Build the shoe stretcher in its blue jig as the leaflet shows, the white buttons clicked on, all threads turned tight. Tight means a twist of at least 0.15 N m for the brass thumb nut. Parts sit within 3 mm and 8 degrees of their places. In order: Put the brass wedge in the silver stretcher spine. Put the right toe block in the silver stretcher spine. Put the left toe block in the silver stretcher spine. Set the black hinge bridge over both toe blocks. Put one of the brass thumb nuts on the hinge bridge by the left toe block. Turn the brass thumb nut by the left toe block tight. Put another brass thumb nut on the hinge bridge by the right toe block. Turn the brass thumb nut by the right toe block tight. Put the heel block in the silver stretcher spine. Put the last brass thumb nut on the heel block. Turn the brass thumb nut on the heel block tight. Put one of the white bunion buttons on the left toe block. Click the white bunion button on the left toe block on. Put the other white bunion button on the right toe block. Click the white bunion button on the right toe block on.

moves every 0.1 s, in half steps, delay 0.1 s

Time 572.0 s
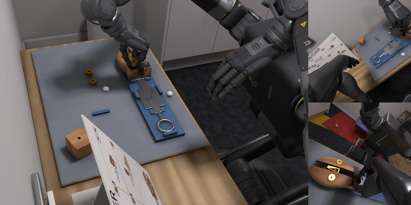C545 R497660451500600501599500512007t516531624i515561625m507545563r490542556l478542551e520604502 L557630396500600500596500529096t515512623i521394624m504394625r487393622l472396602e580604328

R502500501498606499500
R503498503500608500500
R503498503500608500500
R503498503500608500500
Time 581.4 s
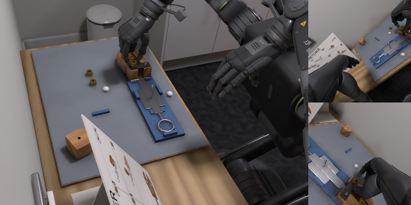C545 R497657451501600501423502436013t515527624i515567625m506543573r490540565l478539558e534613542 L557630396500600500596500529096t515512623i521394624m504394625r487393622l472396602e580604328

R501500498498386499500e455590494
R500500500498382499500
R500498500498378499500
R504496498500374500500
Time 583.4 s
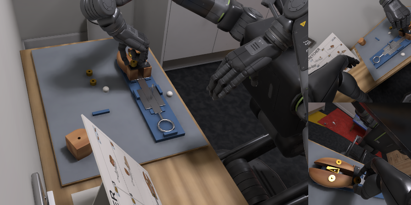C545 R496659450499600501599501513012t515528624i515567625m506543574r490540566l478539560e514617506 L557630396500600500596500529096t515512623i521394624m504394625r487393622l472396602e580603328

Rt500503501i500495500
R502498501500504500500i499500500
R502498501500520500500t500504500
R502498501500542500500t501503499i501495499
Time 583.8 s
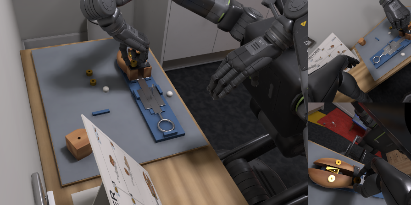C545 R496659450499600501599501511008t515530625i515564626m506543574r490540566l478539560e514617506 L557630396500600500596500529096t515512623i521394624m504394625r487393622l472396602e580603328

R502498501500568500500t501506498i502490498m500500498r500500499l501500499
R502498501500588500500t501508498i502488497m500500497r500500497l501500497
R502498501499602502500t502509497m500500497
R502498501499608502500t503511497i502488496m500500497r500500497l501500497
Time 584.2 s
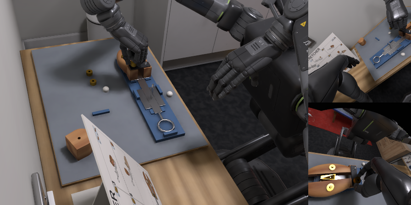C545 R496659450499600502596501474007t514531624i516562626m506543573r490540565l479539558e515618514 L557630396500600500596500529096t515512623i521394624m504394625r487393622l472396602e580603328

R502498501499610502500m500500497r500500497
R502496501500610500500i501488496m500500497r500500497l501501498
R502496501500610500500m500500497r500500497l500500498
R502496501500610500500
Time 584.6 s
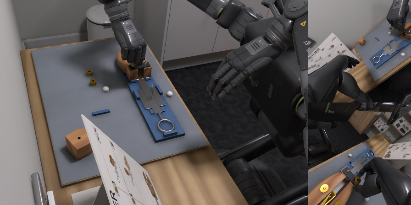C545 R496660450500600503557502418006t514531624i516562625m507543569r490540561l479539555e522619530 L557630396500600500596500529096t515512623i521394624m504394625r487393622l472396602e580603328

R502496501500612500500t504512497m500500497r500501497l500500498
R502498501499612502500
R503496500499610502500i502489497m500500497l500501498
R503496500499608502500m500501498r499501499
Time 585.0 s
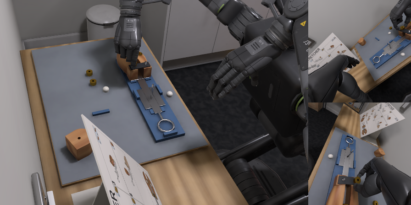C545 R496660450502600503488503401006t514531624i515562625m507544565r491541558l479540553e531617542 L557630396500600500596500529096t515512623i521394624m504394625r487393622l472396602e580603327

R503496500500610500500
R504496498502610501500
R504496498502610501500m500501499r500501499l500501499
R503496497502610501500
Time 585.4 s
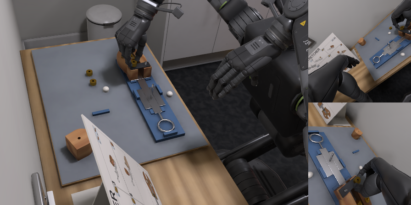C545 R496660451504600501427503432007t514531624i516562626m507544563r490542557l479540551e536609542 L557630396500600500596500529096t515512623i521394624m504394625r487393622l472396602e580603328

R501496498499612502500
R501496498500612503500
R503496497502612501500
R503496497502610501500
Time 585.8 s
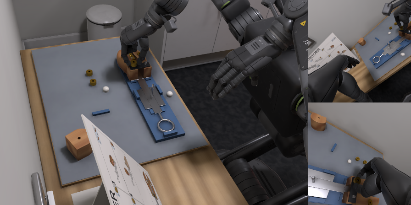C545 R496660451503600497400503497008t514531624i516562626m507545563r490542556l478541551e535598530 L557630396500600500596500529096t515512623i521394624m504394625r487393622l472396602e580603328

R501496498500610500500
R503498500500610500500
R503496500500610500500
R503496500503602500500
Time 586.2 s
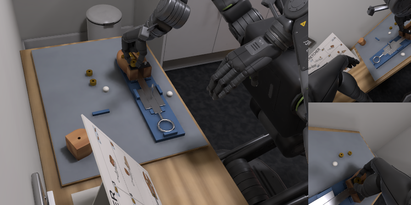C545 R496660451501600495422504563007t514532624i516562626m507545563r490542556l478541551e532591512 L557630396500600500596500529096t515512623i521394624m504394625r487393622l472396602e580603328

R503496500503592500500
R503496500500574500500t505511496r500501500l500501500
R503498500500554500500
R503496500500528500500
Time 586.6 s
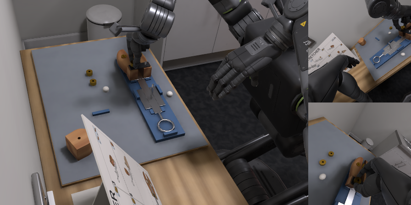C545 R496659451498600496472503596007t514532624i516562626m507545563r490543556l478542551e529590499 L557630396500600500596500529096t515512623i521394624m504394625r487393622l472396602e580603328

hold
R500496500500502500500
hold
Rt503509498i501489497
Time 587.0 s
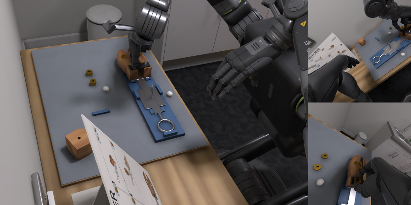C545 R496659451498600496484503599007t516532624i516562626m507545563r490543556l478542551e529591497 L557630396500600500596500529096t515512623i521394624m504394625r487393622l472396602e580603328

Rt501504499i500495499
Rt500499500i501500500
R503494500500488500500i500501500
R503490500503468500500t500498500i500501500
R502486501503442500500t500498500i500501500
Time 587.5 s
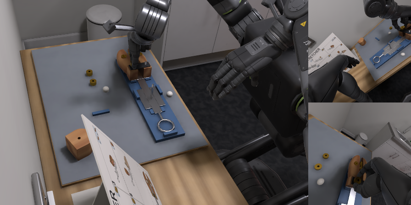C545 R496659450498600496480503598009t516531624i516564626m507545563r490543556l478542551e529591497 L557630396500600500596500529096t515512623i521394624m504394625r487393622l472396602e580603328

R502484501503420500500t500497500i500502499e517494545
R502486501503398500500t500499500i500502499e519500568
R502492501503384500500t500499500i500503500m500499503r500499502l500499501e516512588
R502496501502374501500t500499500i500501500m500499506r500500504l501497503e499546611
